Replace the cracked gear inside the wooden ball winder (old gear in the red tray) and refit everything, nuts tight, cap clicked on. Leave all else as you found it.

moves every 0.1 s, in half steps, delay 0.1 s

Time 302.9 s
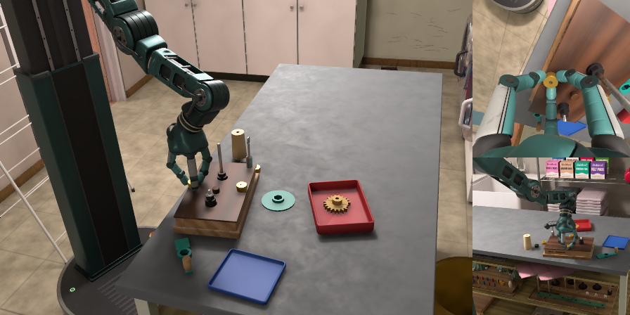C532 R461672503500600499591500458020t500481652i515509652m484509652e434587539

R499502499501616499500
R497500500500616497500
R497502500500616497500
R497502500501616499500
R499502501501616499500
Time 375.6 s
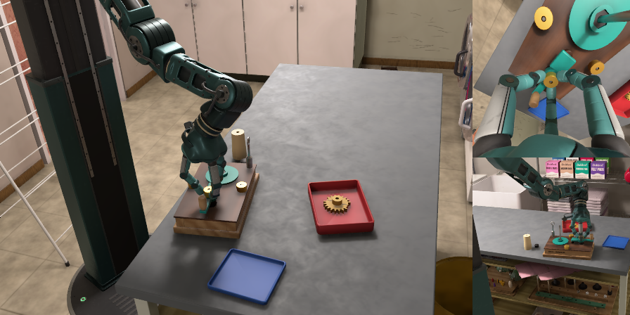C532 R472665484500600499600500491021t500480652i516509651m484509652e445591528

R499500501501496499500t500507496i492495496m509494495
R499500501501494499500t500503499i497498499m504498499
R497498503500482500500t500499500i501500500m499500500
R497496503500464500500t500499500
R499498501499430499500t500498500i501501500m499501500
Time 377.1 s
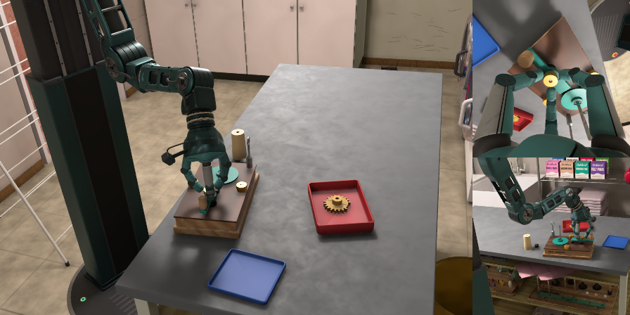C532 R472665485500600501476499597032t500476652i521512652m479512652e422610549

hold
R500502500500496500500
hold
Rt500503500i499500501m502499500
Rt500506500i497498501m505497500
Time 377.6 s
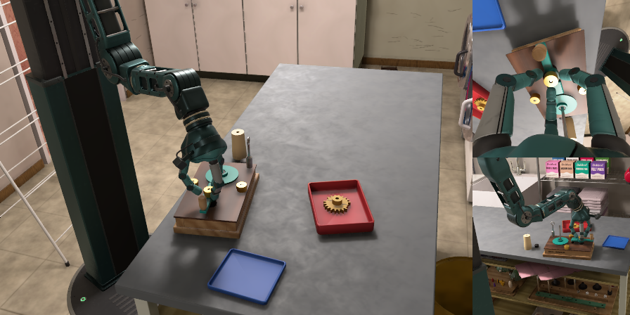C532 R472665484500600499449501586033t500475653i521512652m479512653e420611550

R500500500500502500500t500506500
R500500500500514500500t500505500i495497500m505497500
R500500500500530500500t500503498i497498498m503498498
R499502501501556501500t500506497i493496496m507496496
R499504501501580501500t500507496i492495495m508495495
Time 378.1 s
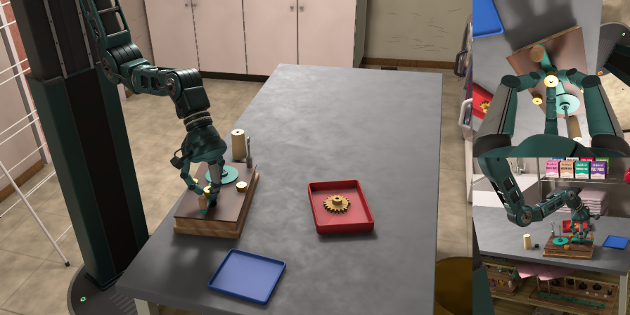C532 R472665484500600500458501591023t500480653i518510653m483510653e421610550

R500502500500594500500t500509496i492495496m509495495
R499500501500596500500t500509496i491495496m510494495
R500500503500596500500t500510496i489494495m512493494
R501500501500596500500
R500500500500596500500
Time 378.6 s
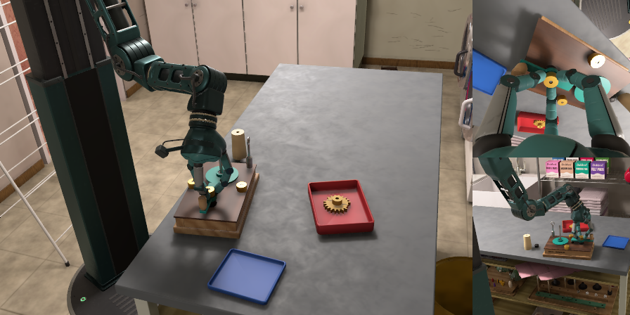C532 R472665484500600500536500593021t500481652i516509651m484509652e429607545

R499500501500592500500
R499500501501560501500t500508497i491495496m510494495
R499500501501524501500t500507497i493496497m508495496
Ri492495496m509494496
Rt500508496i490494495m510494495
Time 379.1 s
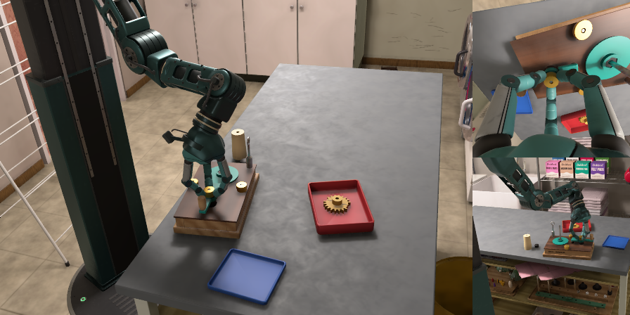C532 R472665484500600500584500555021t500481652i517510652m484509652e438600538

Rt500507497i492495496m509494496
Rt500503499i497498499m504498499
R501500501500496500500t500499500i501500500m499500500
R499498501500484500500t500499500i501501500
R499498501500468500500t500498500i502501500m498501500
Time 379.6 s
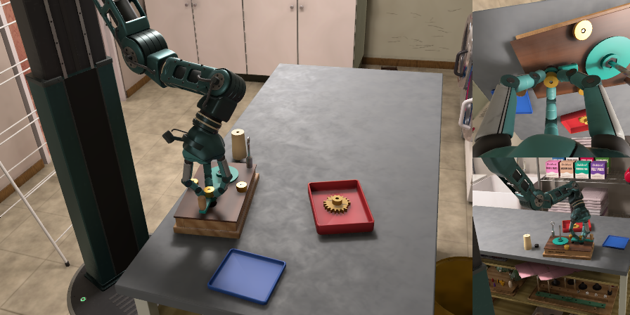C532 R472665484500600500583500556024t500480652i517510652m482510652e438600538

R500498500500442500500t500498500i502501500
R501498501500420500500t500497500i503501500m498501499
R500498500500408500500
R500500500499406499500t500498500
R499500499499406499500
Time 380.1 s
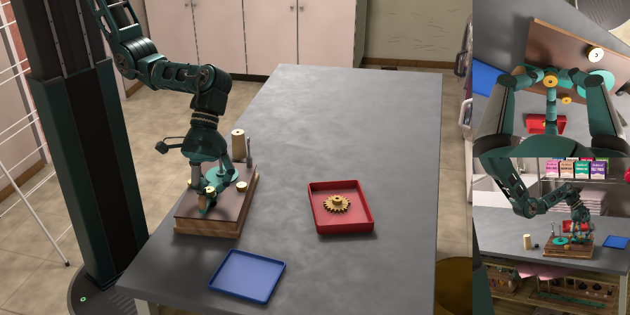C532 R472665485500600500533500594030t500477652i520512652m480512652e431606545

R499500499500406500500t500499500i501501500m499500501
R499500499500404500500t500499500
R500500500500408500500
R499500499499440499500
R499498499499476499500
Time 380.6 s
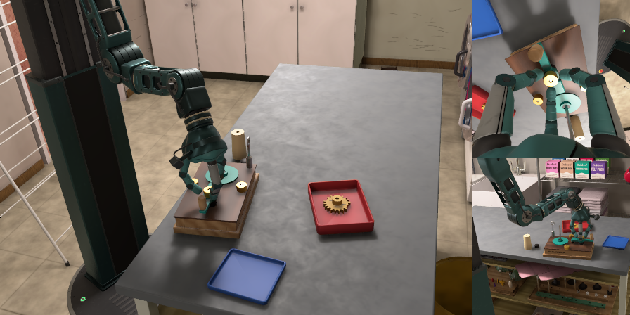C532 R472665484500600500452500588033t500475652i521512652m479512653e421610549

hold
hold
R501502501t500502500i499499501m502499500
R500502500500504500500t500505500i497498501m505497500
R500500500500516500500i496498500
R500500500500534500500t500505500i495497500m505497500
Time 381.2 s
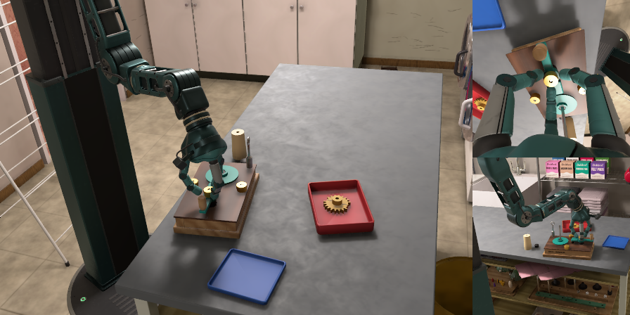C532 R472665484500600500449501586029t500477652i521512653m480511653e420611550

R500502503501566501500t500501499i498499499m501499499
R499504501501596501500t500507497i492495496m509495496
R500504500500610500500t500513494i485492492m515491491
R500504500500612500500t500520491i480488488m521488487
R501502499500612500500t500520490i481489488m522487486
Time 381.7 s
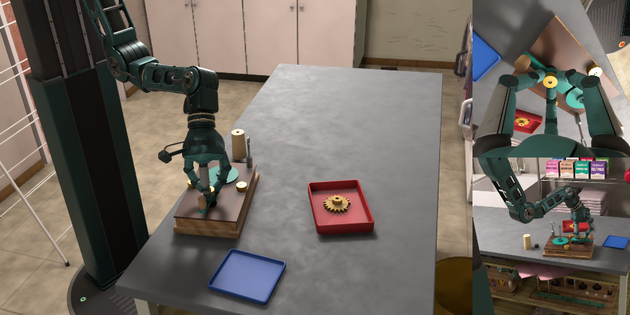C532 R472665485500600500512500599021t500479652i515509651m484509652e426608547

R501502499500614500500t500522489i479488487m524485484
R501502499500614500500i480488487m524485484
R500500497501606501500
R499500496501568501500t500521489i481488488m524485484
R497500497501528501500m524484484
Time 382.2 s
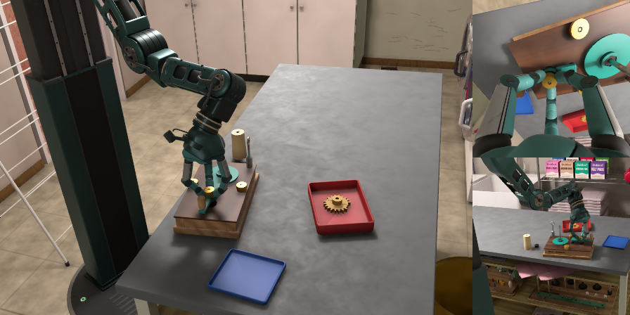C532 R472666485501600500590500544019t500480652i513508650m484509652e439599537

Ri478487486m525484483
Rm525484483
R500500500500502500500m525484483
Rm525484483
Rt500510495i488493494m513491493
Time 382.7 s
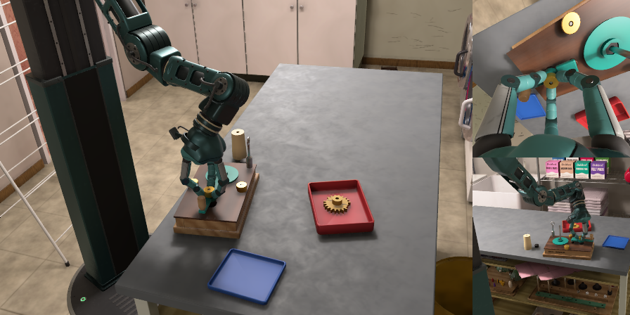C532 R472666484500600500594500533020t500482652i515509651m484509652e441597534

Rt500501500i499500500m500500501
Rt500499500i501500500m499500500
Rt500498500i501500500m499501500
Rt500498499i501501499m499501499
Rt500498499i502501499m498501499
Rt500495500i505503500m495503499
Rt500495501m496502500
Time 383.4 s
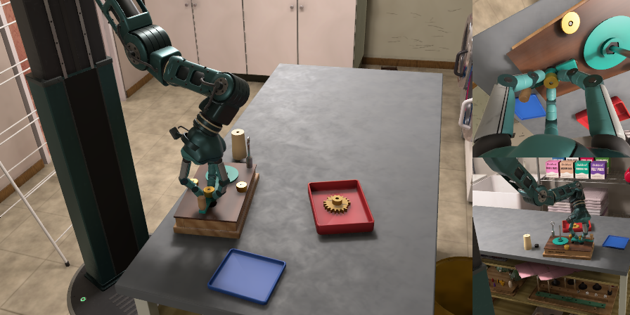C532 R472666484500600500595500533027t500479651i519511651m481511652e441597534

Rt500496501
Ri502501501
hold
R501498501
hold
hold
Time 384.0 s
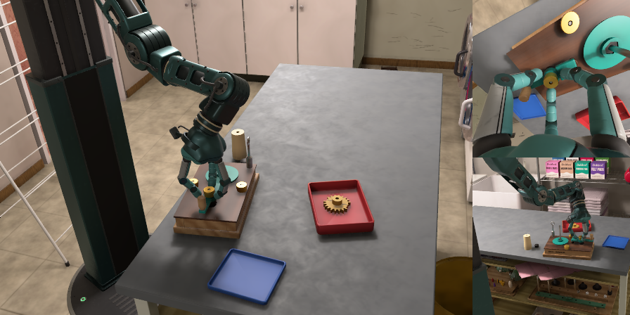C532 R472665484500600500595500532036t500474652i523513652m477513652e441597534

hold
hold
hold
R501500499
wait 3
R500480500t500494500i505503500m494503500
R500460500500498500500t500493500i506503500
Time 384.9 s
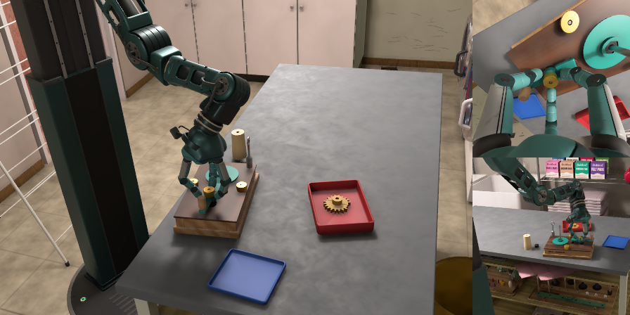C532 R472665484500600500595500533036t500474652i523513652m477513652e441596534

R500450503500484500500
R500448506500470500500
R503448511500462500500
R503450520500460500500
R506456528500462500500
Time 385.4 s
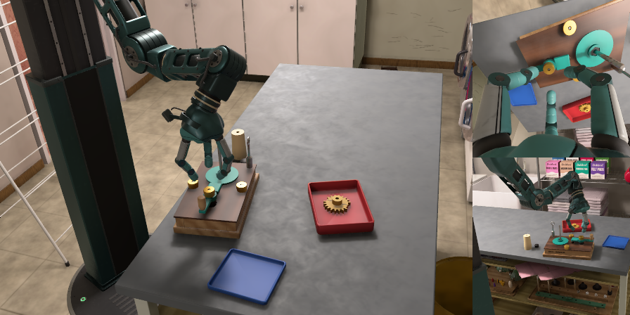C532 R473652486500600500585500552049t500467652i529517653m472516652e439600538

R509464537500462500500
R512472551500462500500
R515478562500462500500
R518488573500462500500
R519498582501462501500
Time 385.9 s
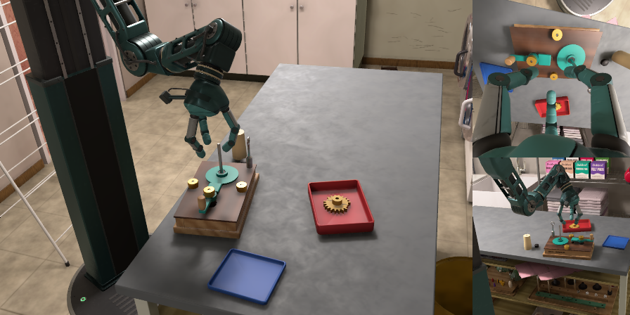C532 R476643499500600500562500579049t500467652i529517653m472516652e435605547

R522504593501464501500
R526506603500464500500
R528508607500464500500
R526510608501464499500
R525510607503466500500
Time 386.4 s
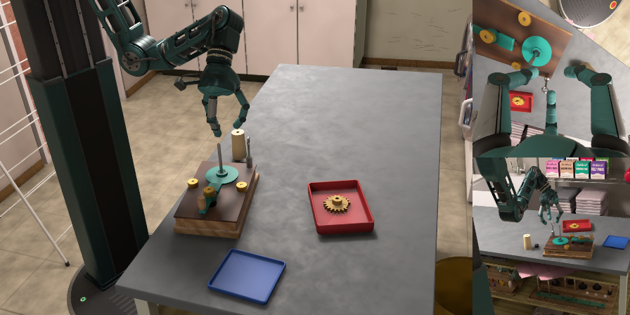C532 R482645525500600499532501595049t500467652i529517653m472516652e430610560

R526512606503470500500
R526526600501476499500
R523540591501480499500
R516552568501484501500
R511558544501488501500
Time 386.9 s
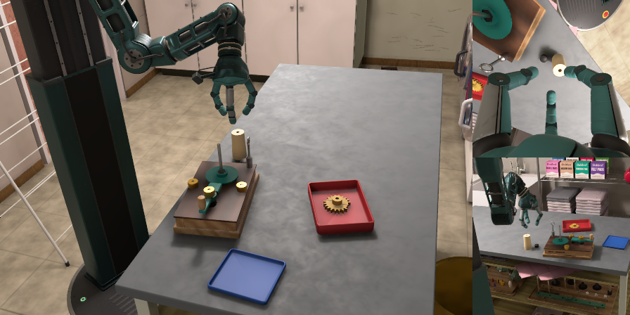C532 R488652551500600499509501600049t500467652i529517653m472516652e426612569

R506554523501490499500
R502542510
R500524503501496499500
hold
hold
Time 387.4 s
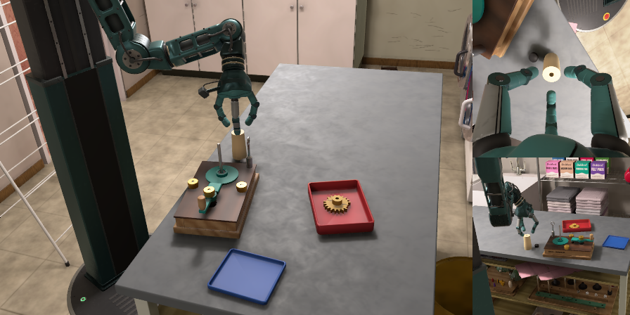C532 R489662556500600500502500600049t500467652i529517653m472516652e424612571

hold
R499516499
R499534499
R497542500
R500538500
R500530500
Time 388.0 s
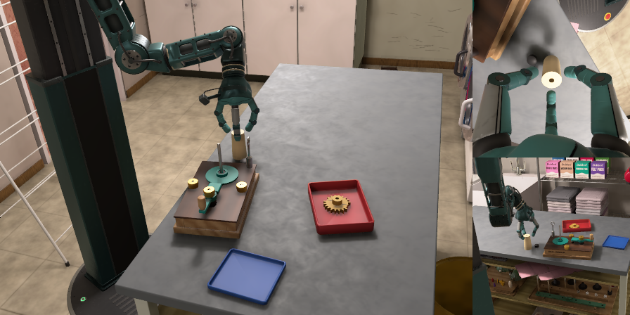C532 R489668556500600500502500600049t500467652i529517653m472516652e423612571

R500522500
hold
hold
R500500500
hold
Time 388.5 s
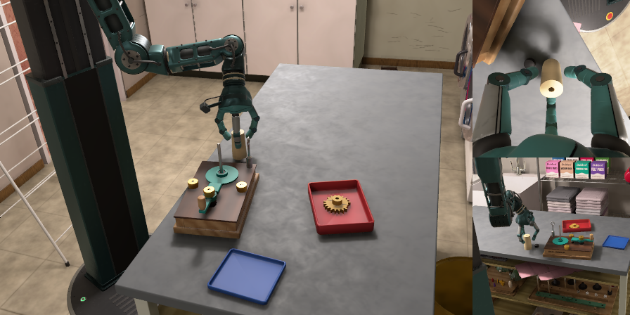C532 R489673556500600500502500600049t500467652i529517653m472516652e423612571

Rt500502500i497499500m501499500
Rt500508500i493496500m506496500
Rt500511500i490494500m509495500
Rt500511500i490494500m509495500
Rt500502499i496498498m503499499
Rt500505497i491495495m507496496
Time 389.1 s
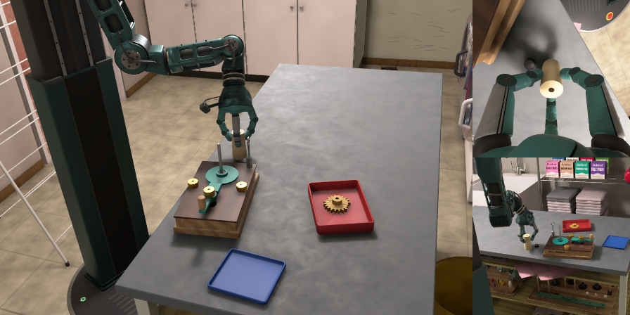C532 R489673556500600500502500600033t500476653i522513654m478513653e423612571

Rt500510495i485492492m513492493
Rt500512495i484491492m515492493
hold
Rm513492494
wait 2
R500488500
R500472497
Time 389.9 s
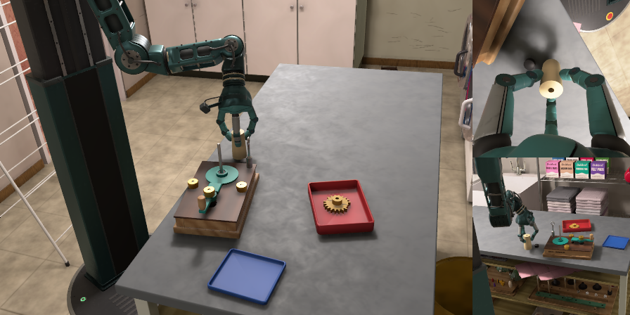C532 R489673556500600500502500600031t500476652i521512652m479512651e423612571

R498450493
R497432486
R492420470500498500500
R489416454
R483422437
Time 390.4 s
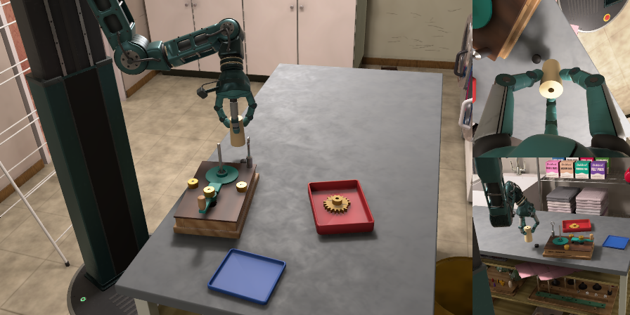C532 R488659552501600500501500600031t500476652i521512652m479512651e423612570

R481430424500498500500
R479438418
R478442416499498501500
R480446414499498501500
R481450416
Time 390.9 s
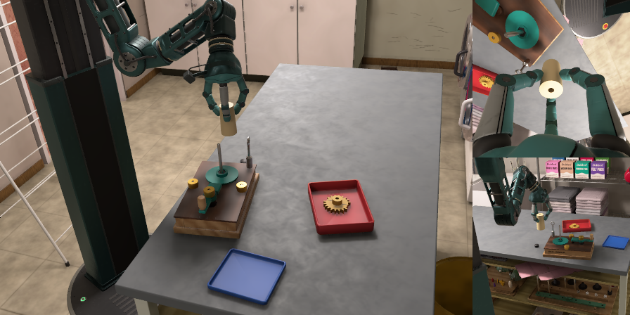C532 R483641533500600500500500600031t500476652i521512652m479512651e425612565

R481458421
R483470431500498500500i486490493m513492494
R488488446
R489506462i486490493m513492494
R494512480i486490493m513492494
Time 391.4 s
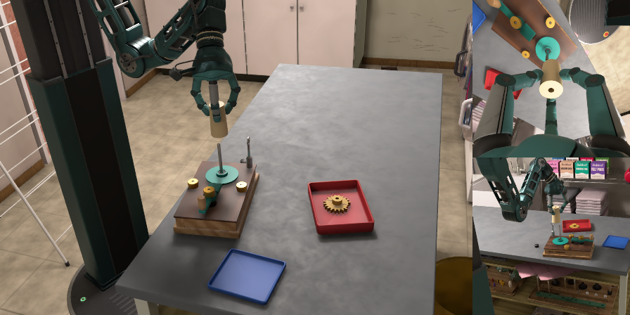C532 R479632513500600501498499600031t500476652i521512652m479512651e429609556

R499510496i486490493m513492494
R501506501i486490493m513492494
Ri486490493m513492494
Ri486490493m513492494
Ri486490493m513492494
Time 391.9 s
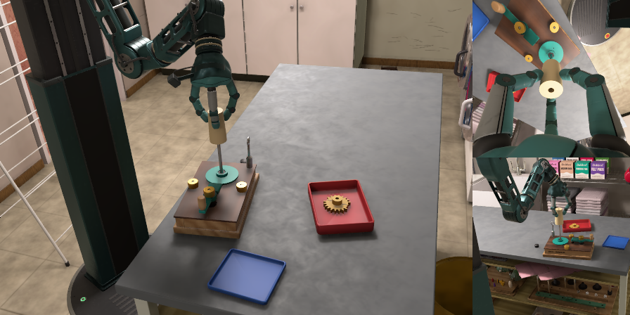C532 R478634511500600501498499600031t500476652i521512652m479512651e428610556

Ri486490493m513492494
R499504501497500500500i486490493m512492494
R499510501i486490493m512492494
R500520500497500500500i486490493m512491494
R500530500i486490493m512491494
R500542500i486490493m512491494
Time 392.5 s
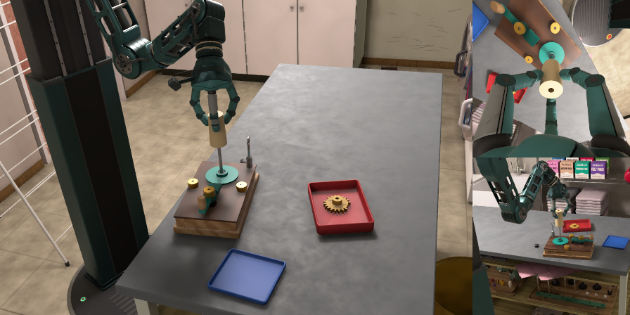C532 R478637511500600499498501600031t500476652i521512652m479512651e427610557

R500552500t500512495i486489493m512491494
R499556499i486489493m512491494
R500554500i486489493m512491494
R500550500i486489493m512491494
R500544500i486489493m512491494
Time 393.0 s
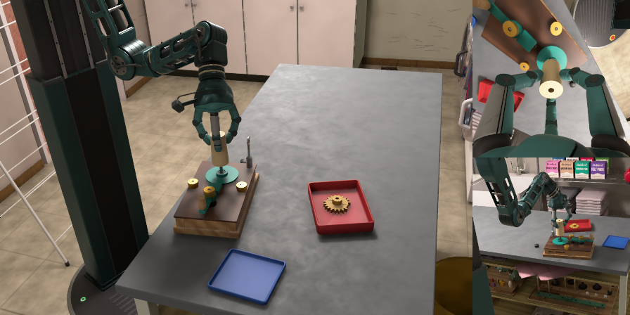C532 R478651511500600499498501600031t500476652i521512652m479512651e423612559

R500534500i486489493m512491494
R499526501i486489493m512491494
R499518501i486489493m512491494
R500510500i486489493m512491494
Ri486489493m512491494
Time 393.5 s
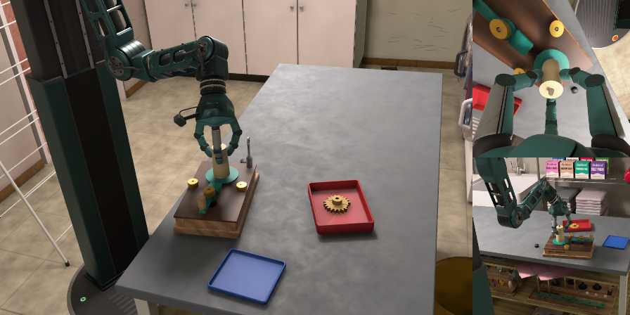C532 R478658511500600499498501600031t500476652i521512652m479512651e421612560

R500500500i487489493m512491494
Ri487489493m512491494
Ri487489493m512491494
Rt500509497i490491495m509493496
Rt500503499i496497499m503498499
Rt500499500i501500500m499500500
Rt500499500i501501500m499501500
Rt500498500i501501500m499501500
Rt500498500i502501500m498501500
Rt500494500i505503500m495503500
Rt500493500i506504500m494503500
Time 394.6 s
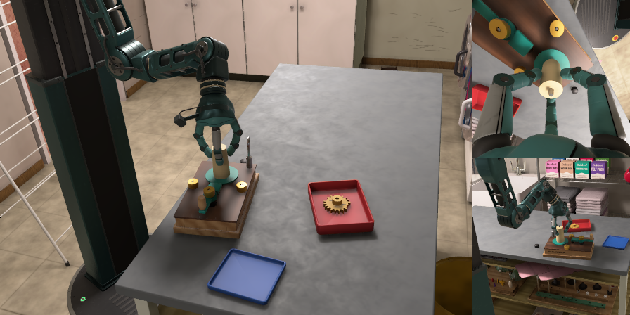C532 R478658511500600499498501600038t500473652i524514652m477513652e421612560

Rm495503501
hold
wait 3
R500498500
hold
R500498500
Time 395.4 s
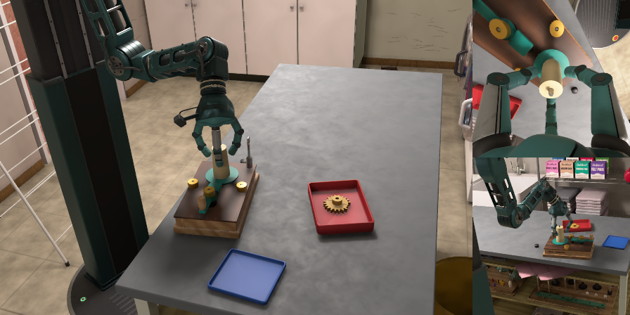C532 R478658511500600499498501600051t500466652i529517652m471517653e421612560

hold
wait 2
R500462500t500505500i495497500m505497500
R501428504t500510500i491495500
R512430528t500506500i496498500
R522458555t500504500i496497500m505497500
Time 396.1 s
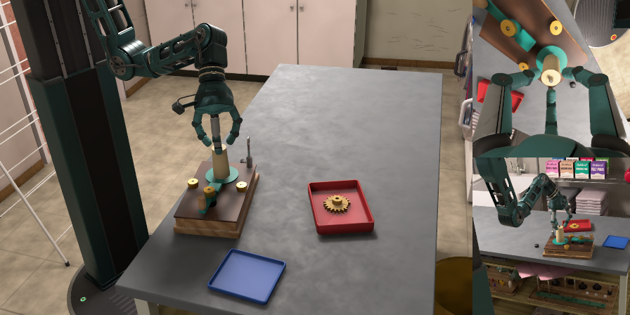C532 R478649512501600498498502600039t500473652i524514653m475514653e422612560

R533494576501502501500i498499499m503498499
R537528586t500505498i492495497m507496497
R534554586t500501500i499499500m501499500
R531566577503502500500t500504499i494497498m506497498
R525576563t500499501i502501501m499501501
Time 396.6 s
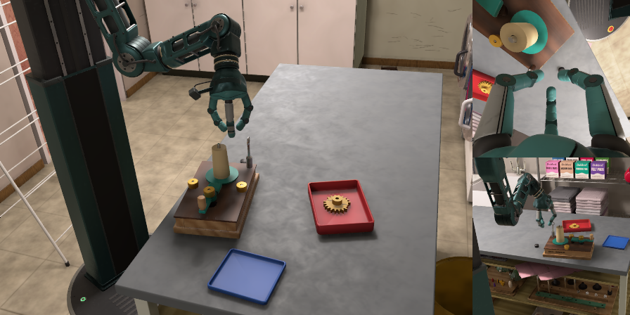C532 R487653532500600499499501600029t500477651i519511651m480511651e424612564

R521582548501502499500t500502499i497498499m503498499
R513580532t500499501i503502502m497501502
R509570520501502499500t500499501
R504556510
R500540503
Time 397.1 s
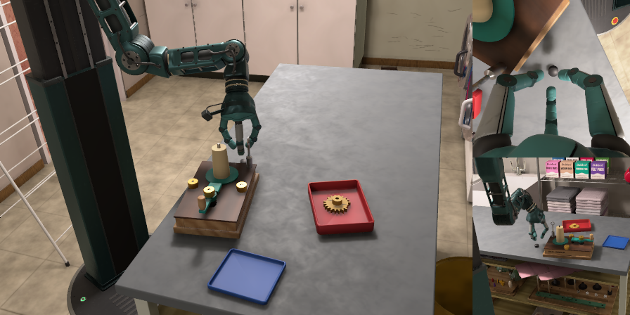C532 R491673542500600500501500600029t500477652i520511652m480511652e425612568

R500522500
hold
R500500500
hold
hold
R504500507
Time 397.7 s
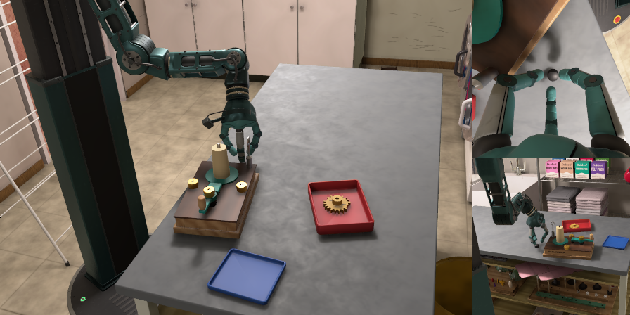C532 R491677542500600500501500600030t500477652i520512653m480512653e426612568

R509502511
R507510510
R503520503500502500500
R500524500
R500522500
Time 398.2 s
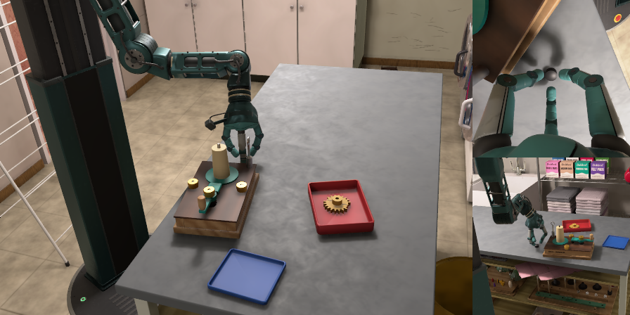C532 R492680544500600500502500600030t500477652i520512653m480512653e427611568

R500518500
R500512500
R500506500
hold
hold
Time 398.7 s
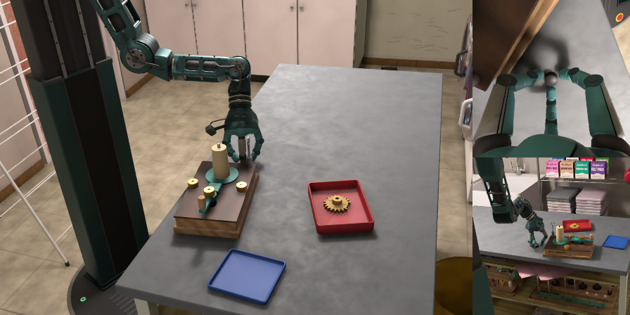C532 R492684544500600500502500600030t500477652i520512653m480512653e428611568

Rt500503500i497498500m503498500
Rt500508500i492496500m508496500
Rt500502500i498499499m502499499
Rt500505498i493496497m507496497
Rt500507496i490494494m510494494
Rt500509496i489494494m511493494
